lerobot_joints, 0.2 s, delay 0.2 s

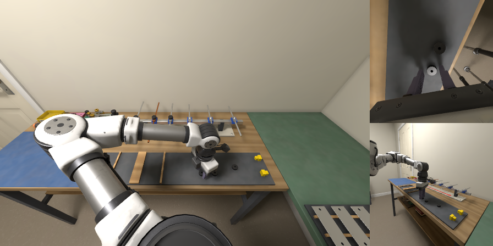R joints -56 104 94 140 84 77 -22, 542 -72 830, 0 0 -100, -87 -49 0, 38. Torso joints 569. Base. Head 0 42. Camera 254 0 1367, 74 0 -67, 0 -100 0
{"j1.pos": -56.4, "j2.pos": 103.9, "j3.pos": 94.2, "j4.pos": 140.4, "j5.pos": 84.2, "j6.pos": 76.7, "j7.pos": -22.1, "grip.pos": 34, "t1.pos": 569.0, "forward.pos": 0.0, "left.pos": 0.0, "turn_left.pos": 0.0, "pan.pos": 0.1, "tilt.pos": 41.9}

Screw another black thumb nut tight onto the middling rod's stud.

{"j1.pos": -56.2, "j2.pos": 103.5, "j3.pos": 95.4, "j4.pos": 140.4, "j5.pos": 85.3, "j6.pos": 76.2, "j7.pos": -22.4, "grip.pos": 14, "t1.pos": 569.0, "forward.pos": 0.0, "left.pos": 0.0, "turn_left.pos": 0.0, "pan.pos": 0.1, "tilt.pos": 41.9}
